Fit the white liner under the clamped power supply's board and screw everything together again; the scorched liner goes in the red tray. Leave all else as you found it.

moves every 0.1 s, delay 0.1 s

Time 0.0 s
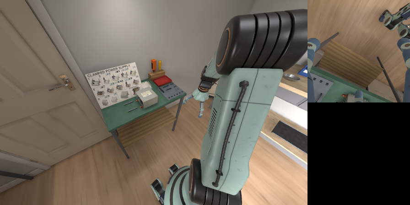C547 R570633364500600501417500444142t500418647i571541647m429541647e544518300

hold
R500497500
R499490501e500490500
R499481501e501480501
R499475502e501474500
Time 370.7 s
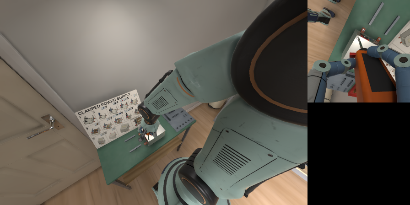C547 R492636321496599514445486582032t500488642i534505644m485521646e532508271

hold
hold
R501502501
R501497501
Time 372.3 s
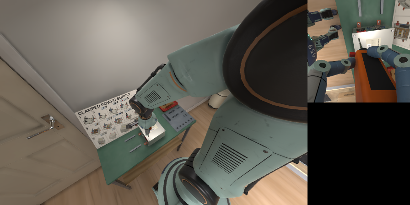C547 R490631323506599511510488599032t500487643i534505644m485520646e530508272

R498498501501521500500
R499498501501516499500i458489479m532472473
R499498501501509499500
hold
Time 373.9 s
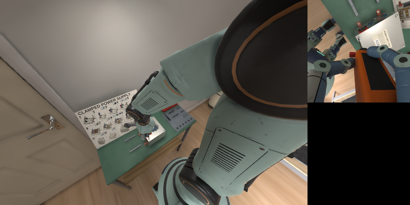C547 R490635318510599512543485589032t500487643i534505644m485520646e528508273

R501501500
R501504500
R501504501
R500503500
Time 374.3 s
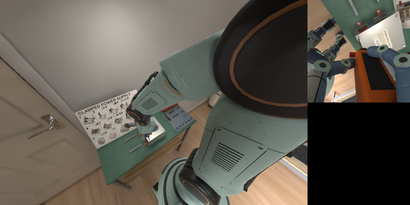C547 R490636318510599512543485589032t500487643i534505644m485520646e528509274

R500504500
R500504500
R500505500
R500507500
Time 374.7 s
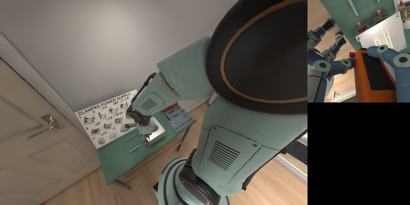C547 R490637318510599512543485589032t500488643i534505644m485520646e527509275

R500507500
Rt500521487i457491479m530468473
hold
hold
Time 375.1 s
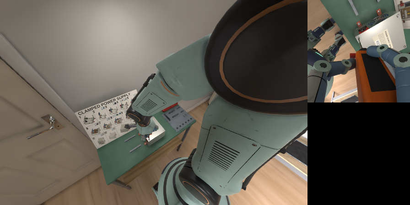C547 R490637318510599512543484589032t500489642i534504644m486523645e526509275

hold
hold
R498506501499502500500
R498506501
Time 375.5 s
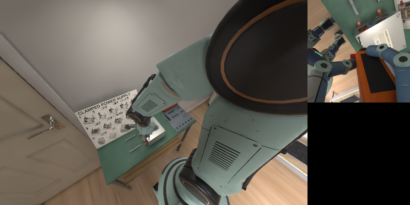C547 R491637318511599513542484589032t500490641i535502643m488525645e526509275

hold
hold
hold
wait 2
R499505501499494501500
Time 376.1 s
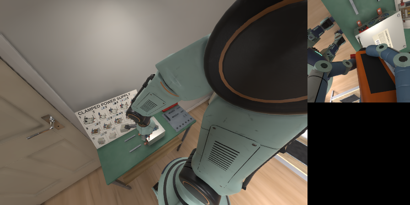C547 R491637318511599513542484589032t500490641i535502643m489525645e526509275

R501504501499487501500
R501502501499486501500
R501500501500488501500m530468473
R501496501500492501500
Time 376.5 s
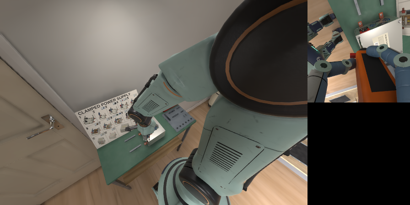C547 R491637318509599514527485595032t500489642i534504644m486522645e527509274

R501491501500498501500t500521486i458490479m532471472
R505484506500505500500
R513482514500511500500
R526488527500513500500
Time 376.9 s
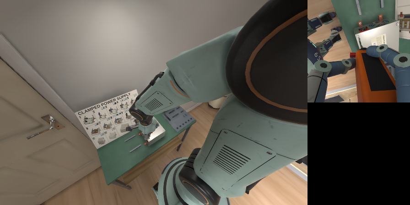C547 R492634319508599514524485596032t500489643i534504644m486522646e531508271

R536496536500512500500i458489479m532472472
R536499536500509500500
R529499529501507499500
R516499516501504499500
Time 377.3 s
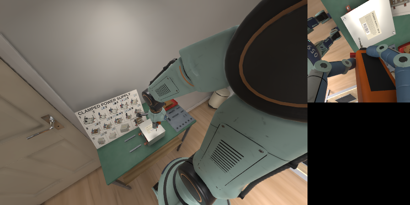C547 R506631333509599511540486591032t500489642i534503644m487522646e531508272

R505499505i459489480m532473473
hold
hold
R506500497502500499500
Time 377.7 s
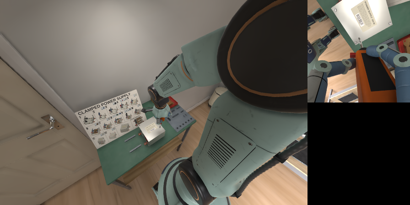C547 R510631337510599511543485589032t500489642i535503644m487523645e531508274

R511502494503501498500i459488480m532473473
R514504494
R514505496
R509505498
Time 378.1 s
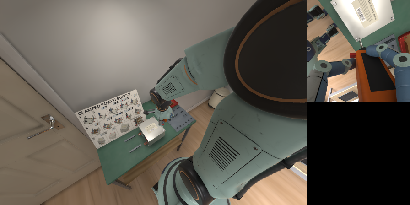C547 R514632335512598514543482588032t500489642i535502644m488523645e532508272

R503505499
hold
R500500500
Ri460489480m532474473
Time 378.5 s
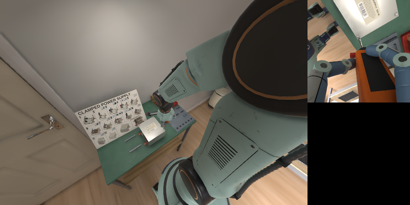C547 R516634335512598514543482588032t500489642i535502644m488523645e532508272

hold
hold
R500501500
R500504499
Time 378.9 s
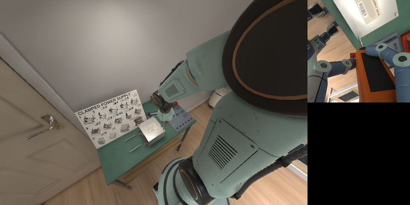C547 R516634335512598514543482588032t500489642i535501643m489524645e532508273

R500504499
R500503500
R500504500
R500505500
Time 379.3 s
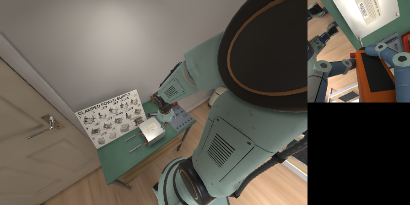C547 R516636334512598514543482588032t500489642i535500643m489524645e531508274

R500507500
R500508500
R500508500t500518488i458496481m527465473
hold
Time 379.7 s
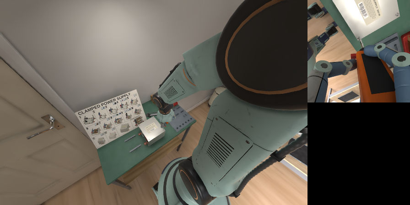C547 R516636335512598515543482588031t500491641i533499643m490526645e531508275

hold
hold
R499508502
hold
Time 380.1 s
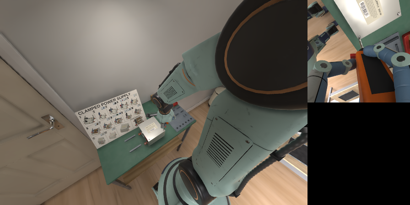C547 R516636335513598514543482588031t500490641i533498643m488524645e531508275

hold
hold
R498508501
hold
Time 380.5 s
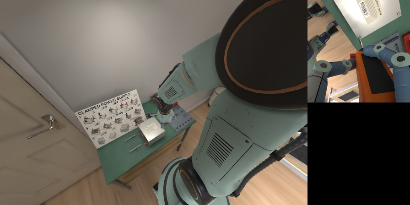C547 R516636335513598514543482588031t500490641i533498643m488524645e530508275

hold
R500508500
hold
hold
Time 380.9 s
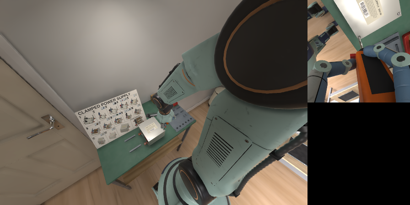C547 R516637335513598514543482588030t500490641i533499643m488524645e530508276

hold
hold
R499508501
hold
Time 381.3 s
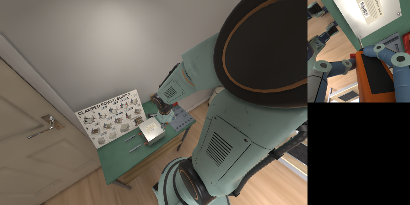C547 R516637335513598514543482588030t500490641i533499643m488524645e530508276

R502508500
hold
hold
hold
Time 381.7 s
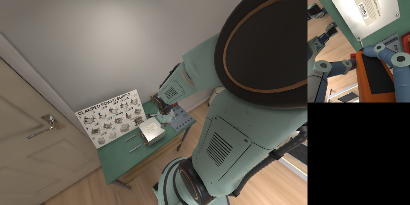C547 R516637335512598515543482588030t500490641i533499643m488524645e530508275

hold
hold
hold
hold
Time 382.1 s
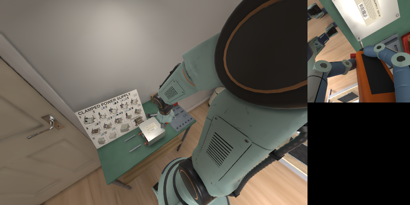C547 R516637335512598515543482588030t500490641i533499643m488524645e531508275

R501507500
hold
hold
hold
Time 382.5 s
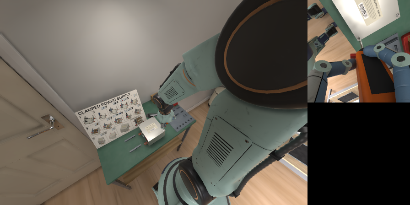C547 R516637335512598515543482588030t500490641i533499643m488524645e531508275

hold
hold
hold
hold
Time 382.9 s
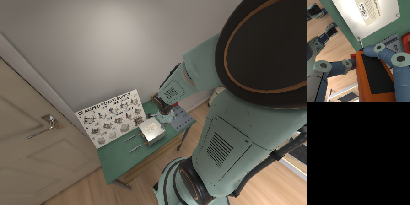C547 R516637335512598515543482588030t500490641i533499643m488524645e531508275

hold
R501506501
hold
hold
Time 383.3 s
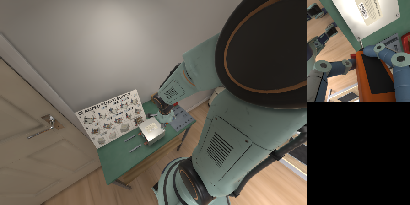C547 R516637335512598515543482588030t500490641i533499643m488524645e531508275

hold
hold
R500502500
R500497500
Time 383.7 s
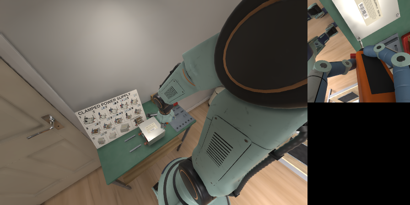C547 R516637335512598514543482588030t500490641i533499643m488524645e531508275

R501494500
R501490500
R500489500
R500490500
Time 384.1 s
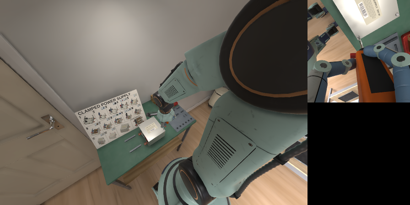C547 R516635334512598514543482588030t500489642i533499643m487523645e532508273

R500493500
hold
hold
hold
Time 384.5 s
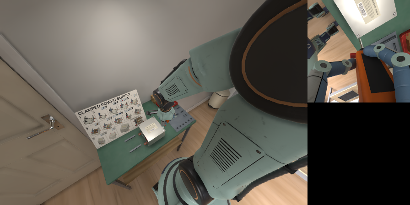C547 R516632334512598514543482588030t500489642i533499643m487523645e533508270

R499503500499500499500
R498506501
R498506501499500499500
R499505500
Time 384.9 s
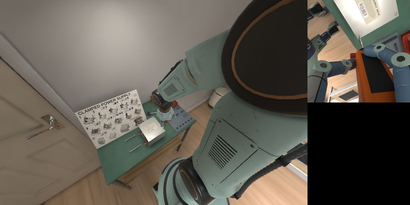C547 R516634335513598513543483589030t500489642i533499643m487523645e532508273

hold
hold
hold
R501502500
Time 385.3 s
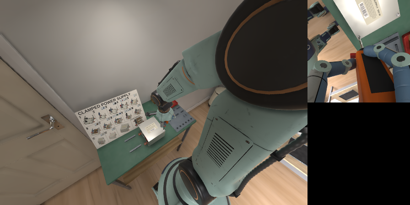C547 R516635335514598512543483589030t500489642i533499643m487523645e531508275

R501504500
R500504500t500520487m530469473
R500503500
R500504500
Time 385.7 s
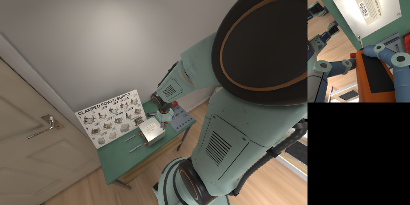C547 R516637335514598512543483589031t500490642i533499643m487523645e530509276

R500504500
R500505499
R500507499
hold
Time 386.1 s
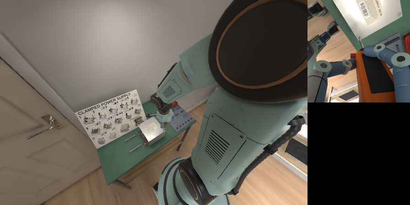C547 R516638335514598513543483589030t500490641i533499643m488524645e529509277

Rt500519488m529466473
hold
hold
R500506501
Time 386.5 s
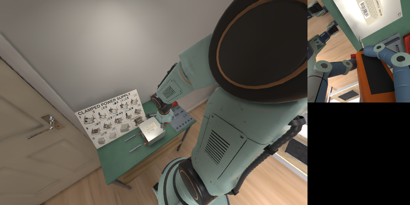C547 R516638335514598513542482589030t500491641i532499643m489526645e529509277

R499507501
R499507500
hold
hold
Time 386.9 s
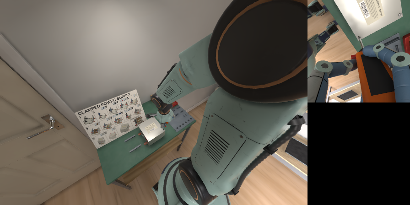C547 R516638335514598513541482589031t500492641i532498642m490527644e529509277

hold
hold
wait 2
R500505501499495501500
R501504501499487501500
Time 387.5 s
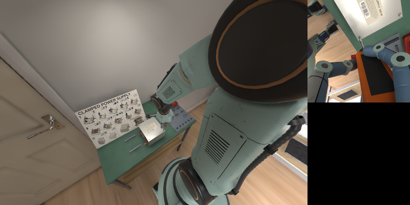C547 R516638335514598513540482590031t500492641i532498642m490527644e529509277

R502502501499486501500
R502500501500487501500
R501496500500492501500m529467473
R500490501500498501500
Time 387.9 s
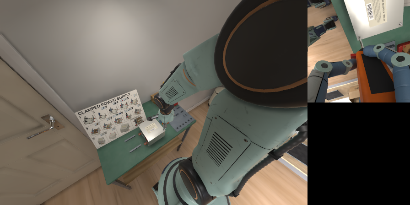C547 R517637335511598515521483596030t500490642i532499643m488525645e531508275

R498483509500503501500
R497482521500504500500
R496489540500500500500
R495497556500496500500t500519487i460495481m530468473
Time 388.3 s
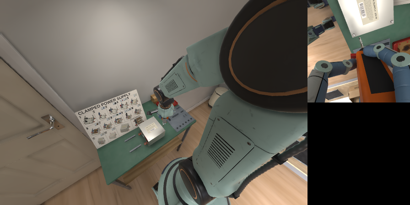C547 R516631342511598515524483596030t500490642i533499643m488525645e531508274

R495500564500493500500
R495500565500492500500
R495500565501492500500
R495501565501493501500m530469473
